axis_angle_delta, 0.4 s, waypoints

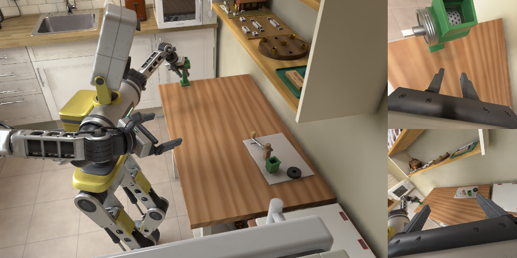R 323 -225 1292, 50 81 -30, 80 -56 -20, 110. L 144 720 937, 39 29 -87, 92 -17 36, 39. Base. Camera 566 -908 1854, -18 77 -62, 98 21 -2

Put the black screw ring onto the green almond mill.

right position: 0.0 0.0 0.0
left position: 0.2 0.0 0.0; rotation: -0.25 -0.37 0.89 1.1; gripper: 4.2
